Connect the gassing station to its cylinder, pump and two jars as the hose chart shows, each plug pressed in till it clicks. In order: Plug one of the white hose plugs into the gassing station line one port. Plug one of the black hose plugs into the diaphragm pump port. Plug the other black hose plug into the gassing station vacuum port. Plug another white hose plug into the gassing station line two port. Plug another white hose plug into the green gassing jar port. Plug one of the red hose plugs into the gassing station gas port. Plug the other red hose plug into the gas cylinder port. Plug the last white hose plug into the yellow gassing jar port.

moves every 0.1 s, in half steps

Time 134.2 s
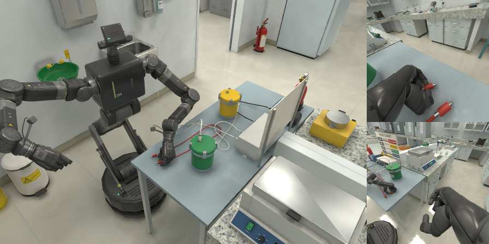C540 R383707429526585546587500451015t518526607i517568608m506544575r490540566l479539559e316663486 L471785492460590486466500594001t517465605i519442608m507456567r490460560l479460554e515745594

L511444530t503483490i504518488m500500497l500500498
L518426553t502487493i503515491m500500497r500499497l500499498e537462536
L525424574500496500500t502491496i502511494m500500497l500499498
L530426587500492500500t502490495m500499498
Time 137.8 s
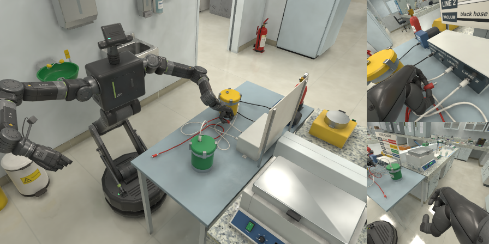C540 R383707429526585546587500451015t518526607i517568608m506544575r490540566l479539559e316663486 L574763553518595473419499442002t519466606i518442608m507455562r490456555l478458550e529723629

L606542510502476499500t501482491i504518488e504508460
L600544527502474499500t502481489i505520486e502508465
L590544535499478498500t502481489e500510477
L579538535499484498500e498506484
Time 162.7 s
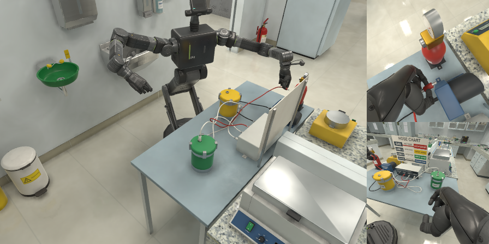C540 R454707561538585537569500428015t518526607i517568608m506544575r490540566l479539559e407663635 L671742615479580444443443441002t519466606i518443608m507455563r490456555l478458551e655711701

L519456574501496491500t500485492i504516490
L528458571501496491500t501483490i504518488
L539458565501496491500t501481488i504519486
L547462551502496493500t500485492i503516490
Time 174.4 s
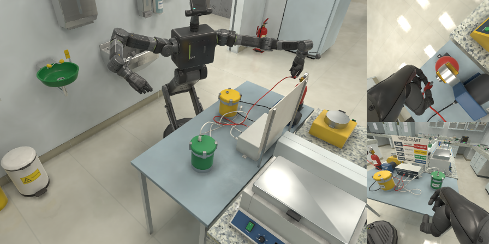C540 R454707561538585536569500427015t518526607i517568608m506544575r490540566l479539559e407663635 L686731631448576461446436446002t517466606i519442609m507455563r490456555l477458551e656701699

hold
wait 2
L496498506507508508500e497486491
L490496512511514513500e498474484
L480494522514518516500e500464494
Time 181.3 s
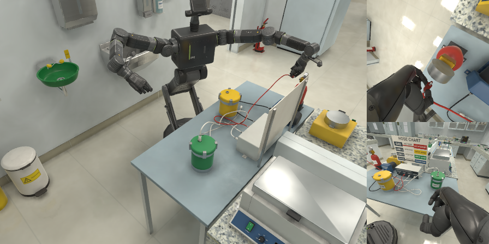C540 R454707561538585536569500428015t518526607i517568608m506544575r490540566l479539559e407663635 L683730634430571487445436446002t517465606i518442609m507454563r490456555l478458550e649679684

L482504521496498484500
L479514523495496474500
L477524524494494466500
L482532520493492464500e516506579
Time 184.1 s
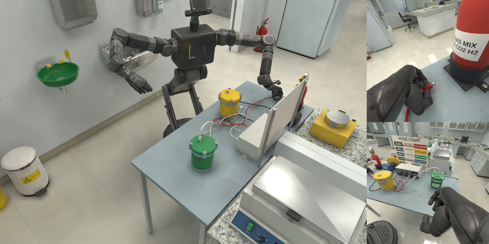C540 R454707561538585536569500428015t518526607i517568608m506544575r490540566l479539559e407663635 L679784642526591467422500437001t516465605i518442608m507455563r490456555l478458551e657702708

L500502500t503487493
Lt502491496i503513492m500500499
Lt502494498i502511494
Li502511493
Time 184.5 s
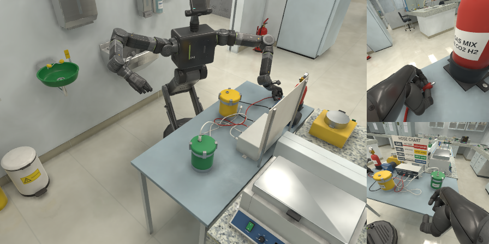C540 R454707561538585536569500427015t518526607i517568608m506544575r490540566l479539559e407663635 L679784642526591467422500437002t517465605i519442609m507455562r490456555l478458551e657702708

Lt501493497
Lm500500501
hold
hold
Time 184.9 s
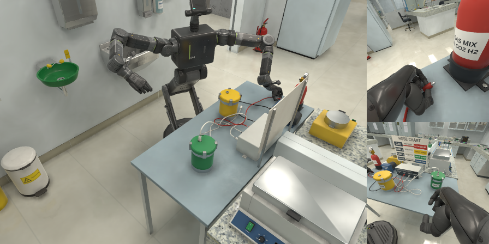C540 R454707561538585536569500427015t518526607i517568608m506544575r490540566l479539559e407663635 L679784642526591467422500437002t517465605i518442609m507455563r490456555l478458551e657702708

hold
hold
hold
hold
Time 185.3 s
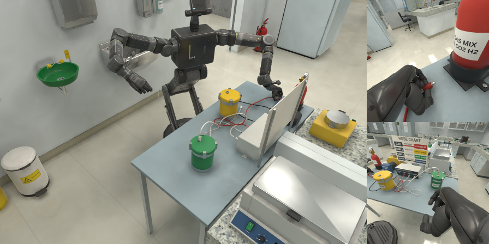C540 R454707561538585536569500427015t518526607i517568608m506544575r490540566l479539559e407663635 L679784642526591467422500437002t517465605i518442608m507454563r490456555l478458551e657702708

hold
hold
hold
hold
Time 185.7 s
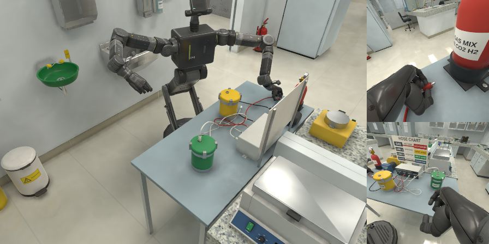C540 R454707561538585536569500427015t518526607i517568608m506544575r490540566l479539559e407663635 L679784642526591467422500437002t517465605i518442608m507454563r490456555l478458551e657702708

hold
hold
hold
hold
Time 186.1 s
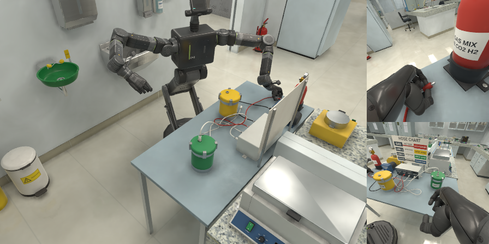C540 R454707561538585536569500427015t518526607i517568608m506544575r490540566l479539559e407663635 L679784642526591467422500437002t517465605i518442608m507454563r490456555l478458551e657702708

hold
hold
hold
hold
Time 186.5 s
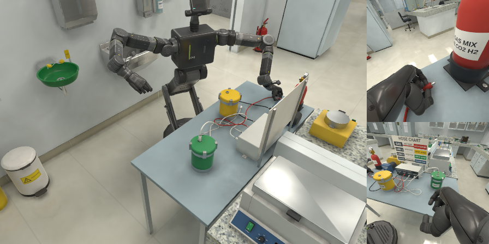C540 R454707561538585536569500427015t518526607i517568608m506544575r490540566l479539559e407663635 L679784642526591467422500437002t517465605i518442608m507454563r490456555l478458551e657702708

hold
hold
hold
hold
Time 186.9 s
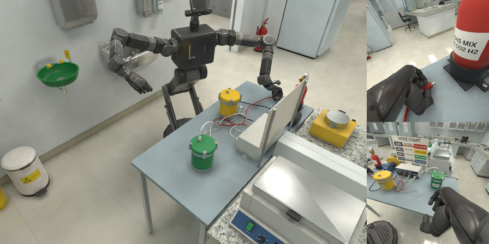C540 R454707561538585536569500427015t518526607i517568608m506544575r490540566l479539559e407663635 L679784642526591467422500437002t517465605i518442608m507454563r490456555l478458551e657702708

hold
hold
hold
hold
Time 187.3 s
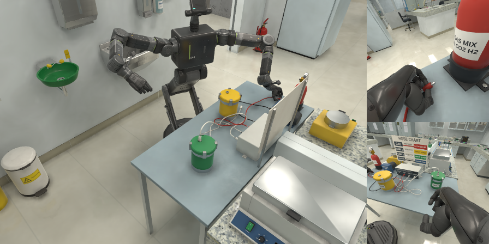C540 R454707561538585536569500427015t518526607i517568608m506544575r490540566l479539559e407663635 L679784642526591467422500437002t517465605i518442608m507454563r490456555l478458551e657702708

hold
hold
hold
hold
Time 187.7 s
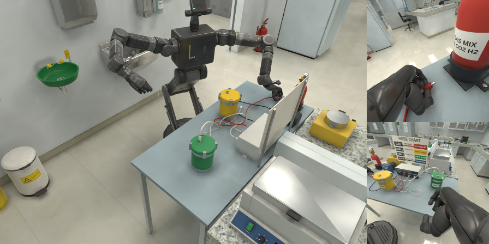C540 R454707561538585536569500427015t518526607i517568608m506544575r490540566l479539559e407663635 L679784642526591467422500437002t517465605i518442608m507454563r490456555l478458551e657702708

Lt500493497i503512492
hold
hold
L503500501t500491497i496511494
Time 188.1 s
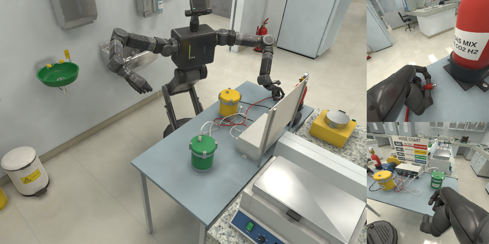C540 R454707561538585536569500427015t518526607i517568608m506544575r490540566l479539559e407663635 L679784642526591467422500437001t516465605i525444608m507454563r490456555l478458551e657702708

Lt502489495i496512493
Lt503487493i498515490
Lt503486492i504518487
Lt502490496i503514491m500500499
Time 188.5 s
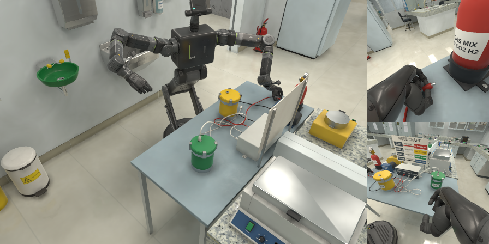C540 R454707561538585536569500427015t518526607i517568608m506544575r490540566l479539559e407663635 L679784642526591467422500437001t516465605i519442608m507454563r490456555l478458551e657702708

Lt502493497i502511493
Li502512493
Li501511493
Lm500500501
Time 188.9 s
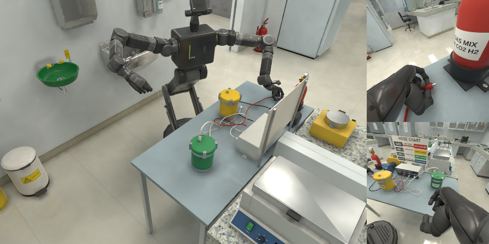C540 R454707561538585536569500427015t518526607i517568608m506544575r490540566l479539559e407663635 L679784642526591467422500437002t516466606i519442608m507455562r490456555l478458551e657702708

Lt501491496i499512492
Lt501492497i503511494
hold
Li501511493
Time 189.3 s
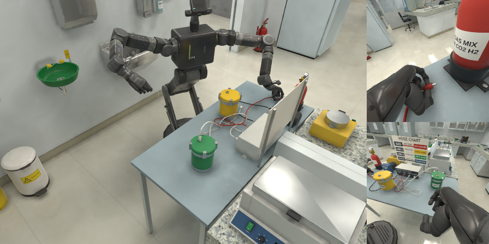C540 R454707561538585536569500427015t518526607i517568608m506544575r490540566l479539559e407663635 L679784642526591467422500437002t516466606i522443608m507454563r490456555l478458551e657702708

Lt501492496
Lt501489495i500513492
Lt501491496i502511493
Lt501496498i501506497
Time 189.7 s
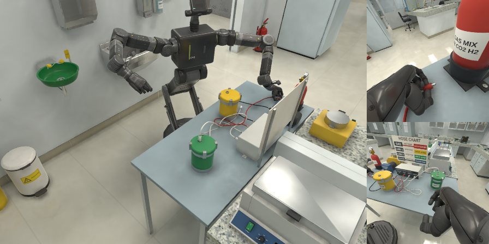C540 R454707561538585536569500427015t518526607i517568608m506544575r490540566l479539559e407663635 L679784642526591467422500437002t516466606i518442608m507454563r490456555l478458551e657702708

Lt501500500i499500500
L500500500t500501500i500499500
Lt500502500i500499499
Lt499503501i500499499
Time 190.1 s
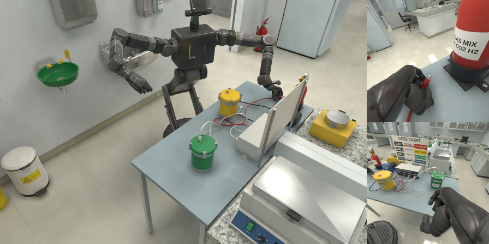C540 R454707561538585536569500427015t518526607i517568608m506544575r490540566l479539559e407663635 L679785642526591467422500437005t517468606i518440608m507454563r490456555l478458551e657702708

Lt499504500i499496499m500500501r500501501l500501501
Lt500505500i499494500m500500502r500502504l501502503
Lt501503500m500502508r500502507l501502505
Lt501501500m500501506r500502506l501503504
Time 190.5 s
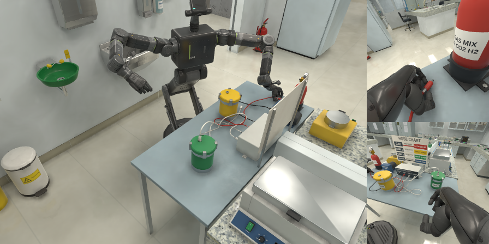C540 R454707561538585536569500427015t518526607i517568608m506544575r490540566l479539559e407663635 L679785642526591467422500437012t517472606i517434608m507456568r490459561l478460554e657702708

Lm499500506r500500502l501501505
L501500502m499500505r500500502
L501502502m500501504r500500502l500499503
L501504502m500500502l500500502
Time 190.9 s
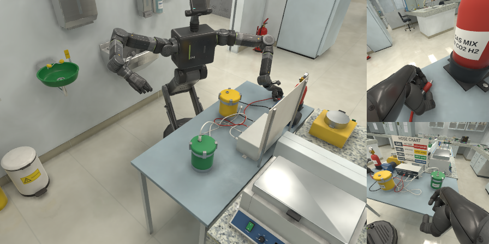C540 R454707561538585536569500427015t518526607i517568608m506544575r490540566l479539559e407663635 L679785642526591467422500437012t517472606i517434608m506457574r490459564l479461559e657702708

L500504500i500501499m500500501r500501503
L500504500t500495500i501505500
L500504500
Li500505500
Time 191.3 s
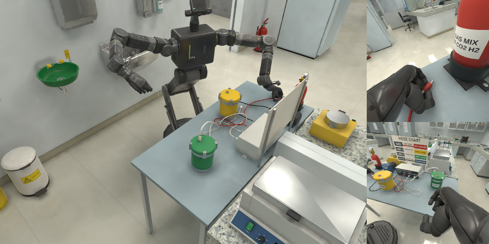C540 R454707561538585536569500427015t518526607i517568608m506544575r490540566l479539559e407663635 L679785642526591467422500437007t518469606i518437608m506457574r490460566l479461560e657703708

L502506499t500498499i500504498
Lt501490495i502511494m500500497r500500498l500500498
Lt502483491i504517490r500500497l501500497
Lt502482491i504517490m500500497r500500497
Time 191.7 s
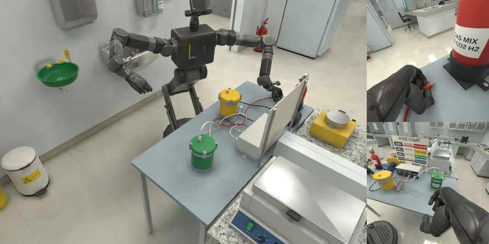C540 R454707561538585536569500427015t518526607i517568608m506544575r490540566l479539559e407663635 L679786642526591467422500437001t518466604i519441606m506457571r490460564l479461557e657703708

Lt502481491i504517491m500500497r500500497l501499497
Lm500500497r500500497
Li504518490m500500497r500500497l500500498
Lt502482490m500500497r500500497l500500498
